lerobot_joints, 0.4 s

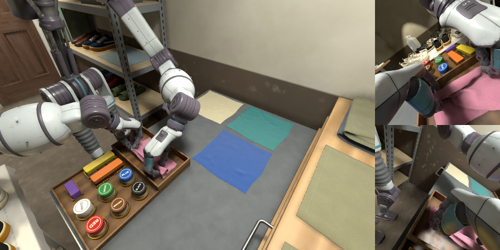R joints 8 40 -43 125 42 -66 -27, 308 -64 43, -2 -11 -99, 20 97 -11, 0, tips 21 48 154, 30 65 155, 6 62 155. L joints 32 20 -49 93 66 -70 -60, 482 -98 42, -1 -11 -99, 20 97 -11, 22, tips 21 -37 153, 30 -81 155, 6 -80 154. Torso joints 563. Base. Camera 804 -412 606, -39 66 -64, 87 50 -2
{"right_j1.pos": 7.8, "right_j2.pos": 40.4, "right_j3.pos": -43.5, "right_j4.pos": 124.7, "right_j5.pos": 41.5, "right_j6.pos": -65.9, "right_j7.pos": -27.4, "right_grip.pos": 0, "right_thumb_x.pos": 21.4, "right_thumb_y.pos": 48.1, "right_thumb_z.pos": 153.6, "right_index_x.pos": 29.8, "right_index_y.pos": 65.3, "right_index_z.pos": 155.1, "right_middle_x.pos": 6.0, "right_middle_y.pos": 62.3, "right_middle_z.pos": 155.2, "left_j1.pos": 31.6, "left_j2.pos": 19.6, "left_j3.pos": -49.0, "left_j4.pos": 93.3, "left_j5.pos": 66.2, "left_j6.pos": -69.6, "left_j7.pos": -60.0, "left_grip.pos": 19, "left_thumb_x.pos": 21.4, "left_thumb_y.pos": -37.5, "left_thumb_z.pos": 153.0, "left_index_x.pos": 29.7, "left_index_y.pos": -80.8, "left_index_z.pos": 154.9, "left_middle_x.pos": 5.9, "left_middle_y.pos": -79.8, "left_middle_z.pos": 154.4, "t1.pos": 562.9, "forward.pos": 0.0, "left.pos": 0.0, "turn_left.pos": 0.0}

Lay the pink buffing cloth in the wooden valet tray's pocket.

{"right_j1.pos": 7.8, "right_j2.pos": 40.4, "right_j3.pos": -43.5, "right_j4.pos": 124.7, "right_j5.pos": 41.5, "right_j6.pos": -65.9, "right_j7.pos": -27.4, "right_grip.pos": 0, "right_thumb_x.pos": 23.1, "right_thumb_y.pos": 69.2, "right_thumb_z.pos": 146.1, "right_index_x.pos": 29.0, "right_index_y.pos": 51.4, "right_index_z.pos": 149.5, "right_middle_x.pos": 6.6, "right_middle_y.pos": 53.9, "right_middle_z.pos": 151.2, "left_j1.pos": 31.7, "left_j2.pos": 19.6, "left_j3.pos": -49.0, "left_j4.pos": 93.7, "left_j5.pos": 66.2, "left_j6.pos": -69.8, "left_j7.pos": -59.7, "left_grip.pos": 21, "left_thumb_x.pos": 21.4, "left_thumb_y.pos": -35.5, "left_thumb_z.pos": 153.0, "left_index_x.pos": 29.9, "left_index_y.pos": -81.0, "left_index_z.pos": 154.2, "left_middle_x.pos": 5.9, "left_middle_y.pos": -81.0, "left_middle_z.pos": 154.5, "t1.pos": 562.9, "forward.pos": -0.1, "left.pos": 0.0, "turn_left.pos": 0.0}
